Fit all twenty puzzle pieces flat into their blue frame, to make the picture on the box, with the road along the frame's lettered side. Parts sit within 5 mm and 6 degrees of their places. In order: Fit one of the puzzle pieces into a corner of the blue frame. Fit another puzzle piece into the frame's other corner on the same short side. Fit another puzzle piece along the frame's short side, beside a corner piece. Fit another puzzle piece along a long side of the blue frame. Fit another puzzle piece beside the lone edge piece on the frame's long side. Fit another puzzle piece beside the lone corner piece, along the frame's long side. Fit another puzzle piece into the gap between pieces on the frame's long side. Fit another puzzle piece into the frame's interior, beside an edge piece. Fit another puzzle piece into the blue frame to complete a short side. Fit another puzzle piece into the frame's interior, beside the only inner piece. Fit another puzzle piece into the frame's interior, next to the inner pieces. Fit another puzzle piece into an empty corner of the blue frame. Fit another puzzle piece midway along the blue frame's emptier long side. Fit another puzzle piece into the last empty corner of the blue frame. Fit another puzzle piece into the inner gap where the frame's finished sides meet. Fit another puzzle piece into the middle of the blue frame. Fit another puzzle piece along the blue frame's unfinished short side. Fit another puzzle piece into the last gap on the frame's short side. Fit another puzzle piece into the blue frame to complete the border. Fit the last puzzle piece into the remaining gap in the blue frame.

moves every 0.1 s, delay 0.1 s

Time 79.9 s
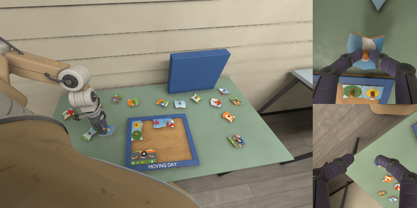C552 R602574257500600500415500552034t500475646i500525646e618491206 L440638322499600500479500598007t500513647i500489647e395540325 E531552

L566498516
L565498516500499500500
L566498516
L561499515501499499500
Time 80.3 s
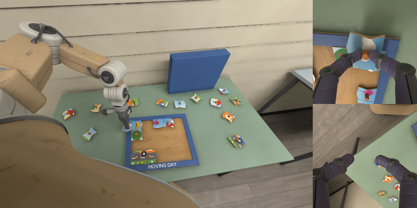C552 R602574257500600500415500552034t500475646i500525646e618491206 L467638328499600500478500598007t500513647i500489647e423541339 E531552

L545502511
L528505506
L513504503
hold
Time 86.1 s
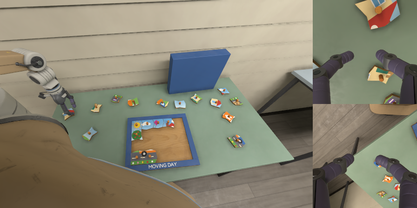C552 R602574257500600500415500552034t500475646i500525646e618491206 L381638351501600499479501598034t500526646i500475647e379539306 E531552

L459498506
L474498504
L488498502
hold
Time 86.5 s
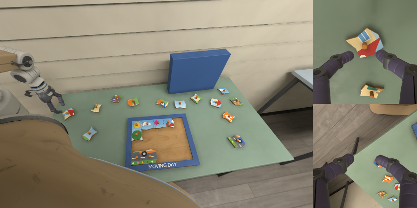C552 R602574257500600500415500552034t500475646i500525646e618491206 L366638354501600500480500598034t500526646i500475647e381539309 E531552

hold
hold
hold
hold
L502498498
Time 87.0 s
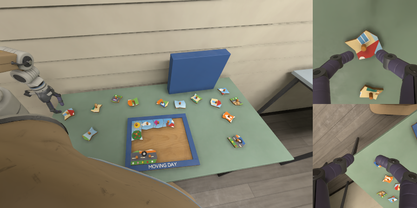C552 R602574257500600500415500552034t500475646i500525646e618491206 L365638354500600500480500598034t500526646i500475647e381539309 E531552

L503498498
hold
hold
hold
L502510498t500495500i500505500
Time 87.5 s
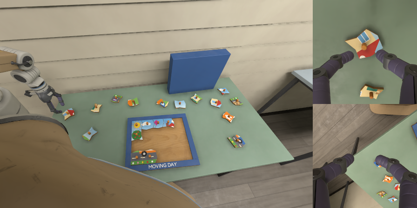C552 R602574257500600500415500552034t500475646i500525646e618491206 L366637354500600500480500598034t500526646i500475647e381539309 E531552

L504521497
L505525497t500495500i500505500
L503521498t500495500i500505500
L502514498t500495500i500505500
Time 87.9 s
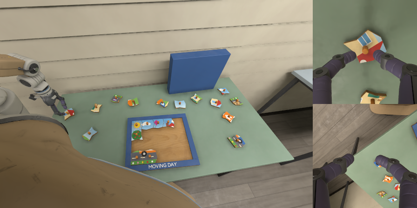C552 R602574257500600500415500552034t500475646i500525646e618491206 L367645353500600499480501598025t500521646i500479647e383541311 E531552

L501506498t500495500i500505500
L500501499t500495500i500505500
Lt500495500i500505500
L500498499t500495500i500505500
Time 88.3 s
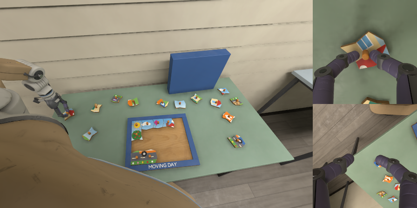C552 R602574257500600500415500552034t500475646i500525646e618491206 L367649353500600500480500598014t500515646i500485647e384543313 E531552

Lt500495500i500505500
Lt500498498i500504498
Lt500496498i500507497
hold
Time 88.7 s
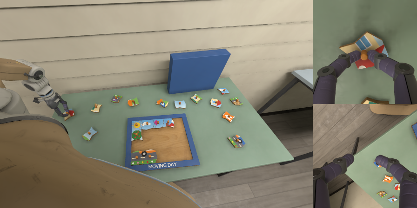C552 R602574257500600500415500552034t500475646i500525646e618491206 L367649353500600500480500598008t500512647i500487647e384543313 E531552

Lt500494498i500508497
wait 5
L500498499
hold
hold
L500492499
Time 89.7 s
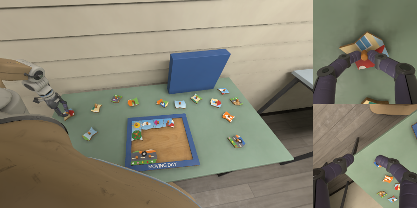C552 R602574257500600500415500552034t500475646i500525646e618491206 L367649353500600500480500598008t500512646i500487647e384543313 E531552

L501485498
L508478497500499500500
L519475495500497499500
L536477492500494499500
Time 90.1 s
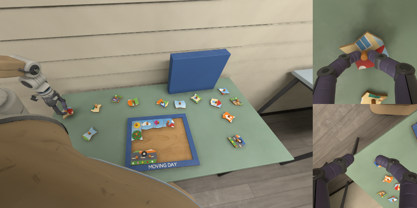C552 R602574257500600500415500552034t500475646i500525646e618491206 L369643353500600500479500598008t500512646i500487647e382541310 E531552

L551482488500491500500
L560489487500490500500
L563495486499490500500
L565498486499489499500
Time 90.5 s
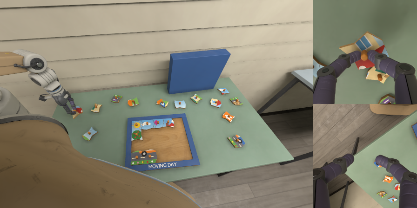C552 R602574257500600500415500552034t500475646i500525646e618491206 L390637349499600501467499594008t500512646i500487647e378538304 E531552

L563499486499489499500
L563499485499489499500
L564499485499490499500
L565498485500489499500
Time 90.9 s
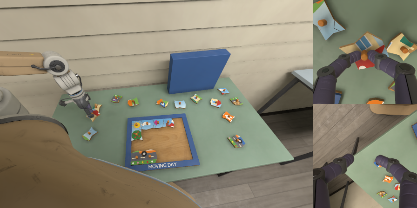C552 R602574257500600500415500552034t500475646i500525646e618491206 L416637343499600500453500588008t500512646i500487647e382539311 E531552

L563498486500489499500e533503536
L564498486500489499500
L564498486500489500500
L564499484499489500500
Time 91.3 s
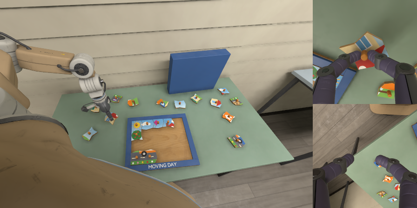C552 R602574257500600500415500552034t500475646i500525646e618491206 L442637338500600501440499580008t500512646i500487647e395540325 E531552

L564498485499489499500
L563498486499489499500
L564498486500489499500
L564498485500489500500e569501515
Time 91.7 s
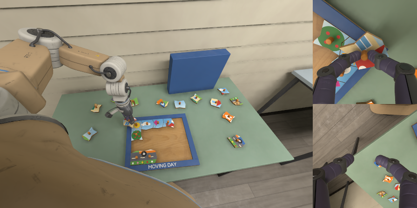C552 R602574257500600500415500552034t500475646i500525646e618491206 L468637332500600500429500570008t500512646i500487647e418544337 E531552

L563498485500489500500e571496508
L564498486500489500500e568496502
L562499486500489499500e562501495
L561499486500490499500e561504489
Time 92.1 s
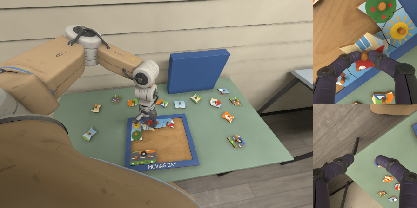C552 R602575257500600500415500552034t500475646i500525646e617491206 L494637327499600500419500558008t500512646i500487647e446544341 E531552

L556499487500490499500e558498485
L543502490500493499500e543498486
L527505494501495499500e528500489
L511504497e513504494
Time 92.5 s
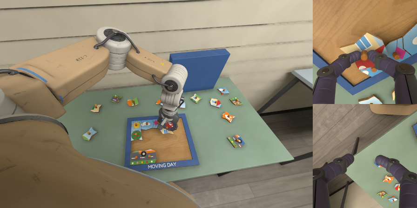C552 R602575257500600500415500552034t500475646i500525646e617491206 L515638322499600499412500548008t500512646i500487647e469543336 E531552

Le504503498
hold
hold
hold
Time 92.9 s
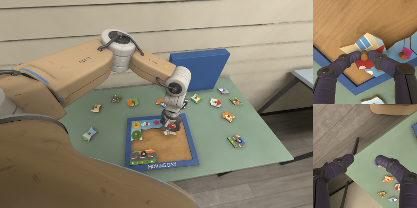C552 R602574257500600500415500552034t500475646i500525646e617491206 L517639322500600500412500547008t500512646i500487647e472544334 E531552

hold
L498500500
L497500500
hold
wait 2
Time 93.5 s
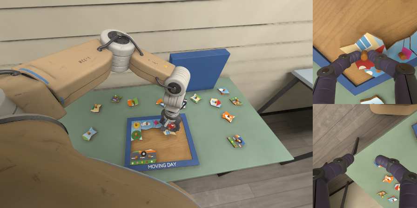C552 R602574257500600500415500552034t500475646i500525646e617491206 L516639322500600500412500547008t500512646i500487647e471545335 E531552

L499500500
L499502500
L499504500
L499505500
L499505500
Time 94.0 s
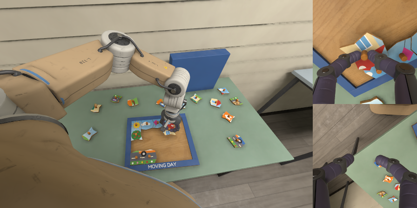C552 R602574257500600500415500552034t500475646i500525646e617491206 L517641322500600500412500547008t500512646i500487647e471545335 E531552

L499505499
L499505499
L499505499
L499504500
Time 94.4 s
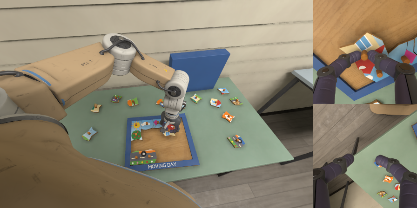C552 R602574257500600500415500552034t500475646i500525646e617491206 L517644322500600500412500547008t500512646i500487647e472547334 E531552

L499504500
L499504500
L499504501
L499503501
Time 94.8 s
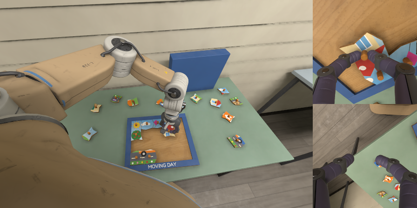C552 R602574257500600500415500552034t500475646i500525646e617491206 L517646322500600500412500547008t500512646i500487647e472549334 E531552

L499502500
L499501499
hold
hold
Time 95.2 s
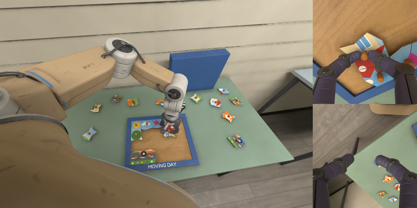C552 R602574257500600500415500552034t500475646i500525646e617491206 L517647323500600500412500547008t500512646i500487647e472550333 E531552

hold
Lt500498499i500504499
Lt500501500i500499500
Lt500502500i500498500
Lt500504500i500496500
Lt500512500i500488500
Lt500512500i500489500
Li500492500
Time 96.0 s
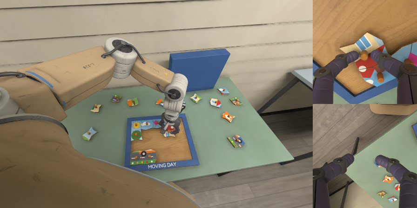C552 R602574257500600500415500552034t500475646i500525646e617491206 L517647323500600500412500547024t500520646i500480647e472550333 E531552

Lt500503500
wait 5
L499498500
L499493500
L499487500
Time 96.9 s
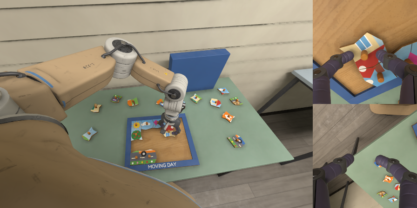C552 R602574257500600500415500552034t500475646i500525646e617491206 L517647323500600500412500547035t500526646i500475647e472550333 E531552

L495481503500499500500
L489476509500497500500
L478479521500493500500
L464489533499488500500e463489514
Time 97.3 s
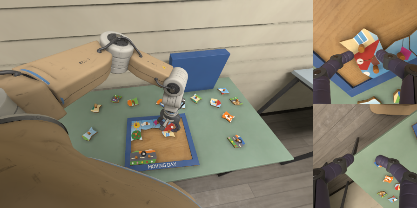C552 R602574257500600500415500552034t500475646i500525646e617491206 L515640325500600500411500545035t500526646i500475647e469545336 E531552

L455496542499485500500e455493513
L452499545500484500500e456495510
L451499546500484500500
L450499547500483500500
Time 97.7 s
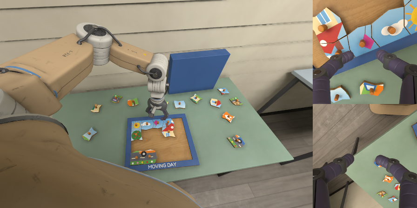C552 R602575257500600500415500552034t500475646i500525646e617491206 L499638340500600500404500527035t500526646i500475647e452542341 E531552

L450498547500483500500
L451499546500484501500
L452499546501484501500
L454499544501485501500
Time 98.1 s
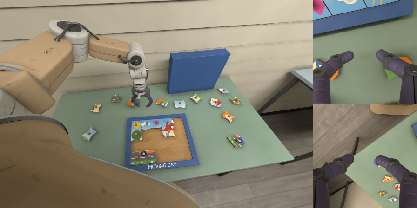C552 R602574257500600500415500552034t500475646i500525646e618491205 L479637360500600499400501504035t500526646i500475647e436541341 E531552

L462499536501487500500
L474499523501491500500e499500501
L486498512e502497500
hold
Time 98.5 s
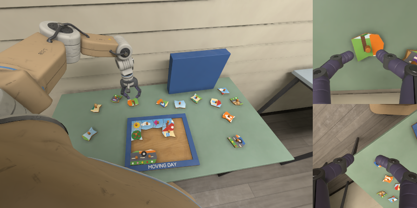C552 R602574257500600500415500552034t500475646i500525646e618491205 L463638375501600499401500486035t500526646i500475647e431541340 E531552

hold
hold
L500498499500499500500
L500501499t500494500i500506500
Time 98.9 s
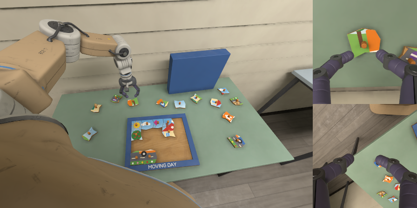C552 R602574257500600500415500552034t500475646i500525646e618491206 L462638376500600500401500485035t500526646i500475647e431541341 E531552

L501511499
L502520499t500494500i500506500
L502524499t500494500i500506500
L501520499501500500500t500495500i500506500
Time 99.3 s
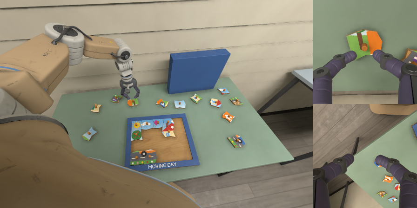C552 R602574257500600500415500552034t500475646i500525646e618491206 L463642377500600499401500484024t500520646i500480647e433544341 E531552

L500513499t500494500i500506500
L500505498t500494500i500506500
L500501498t500494500i500506500
Lt500499500i500503500
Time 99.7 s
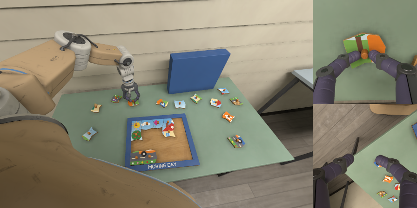C552 R602574257500600500415500552034t500475646i500525646e618491205 L463649377500600500401500484010t500513646i500486647e435548340 E531552

L500499499t500497498i500506497
Lt500495497i500508496
Lt500493498i500508497
hold
Lt500494498
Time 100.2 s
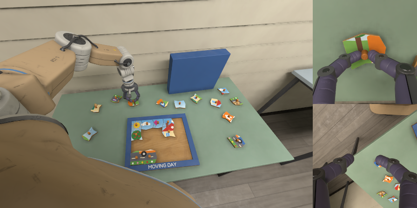C552 R602574257500600500415500552034t500475646i500525646e618491206 L463649377500600500401500484007t500512646i500488647e435548340 E531552

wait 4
L500498498
L501498498
hold
hold
hold
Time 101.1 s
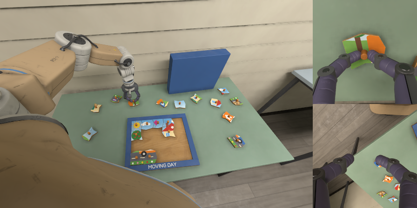C552 R602574257500600500415500552034t500475646i500525646e618491206 L463649376500600500401500484007t500511646i500487647e435548340 E531552

L499493498
L499486497500501500500
L501479495500505500500
L502476490500511501500
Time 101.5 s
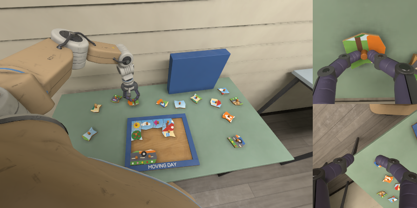C552 R602574257500600500415500552034t500475646i500525646e618491205 L463646376500600500401500485008t500511646i500487647e434546340 E531552

L503477482500522501500
L504482474500532500500
L505489470499539500500
L505495469499541500500e497490501
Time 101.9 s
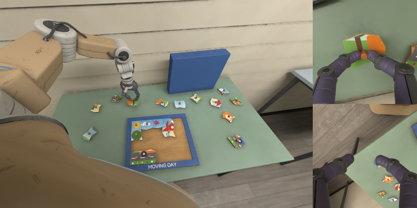C552 R602574257500600500415500552034t500475646i500525646e618491206 L465638368500600501402500520008t500511646i500487647e428540340 E531552

L506498469499541500500
L506499468499540500500
L506499467500541500500
L506499468500541500500
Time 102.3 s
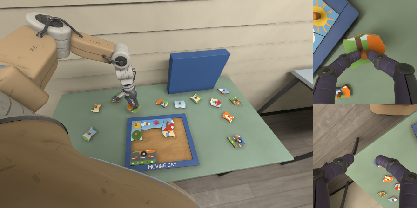C552 R602574257500600500415500552034t500475646i500525646e618491206 L467638356500600500429500571007t500511646i500487647e426537340 E531552

L506498468499541500500
L505499468499541500500
L505499469500540500500
L506499469500541500500
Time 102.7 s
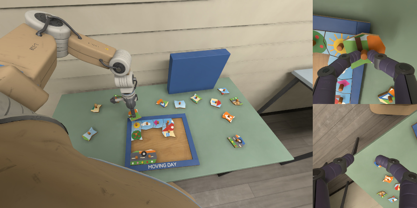C552 R602574257500600500415500552034t500475646i500525646e618491206 L469638343500600500481500598007t500511646i500487647e426536340 E531552

L506498469499540500500
L505499469499541500500
L505499469500541500500
L505499468500541500500
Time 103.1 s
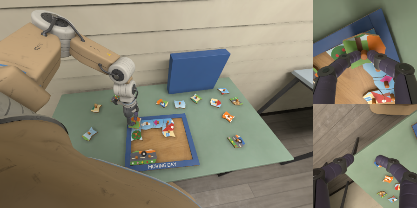C552 R602574257500600500415500552034t500475646i500525646e618491206 L472638331500600500539500592007t500511646i500487647e429536341 E531552

L506498469499540500500
L506499468499541500500
L506499468500541500500
L505499469500539500500
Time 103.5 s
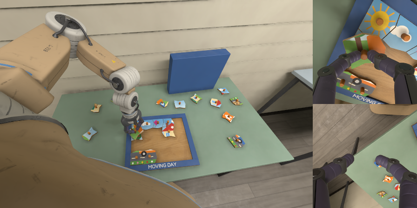C552 R602574257500600500415500552034t500475646i500525646e618491206 L474638318500600500583500556007t500511646i500487647e436537342 E531552

L505498470500539500500
L505499472499537500500
L503503478499528500500
L502506486500517500500
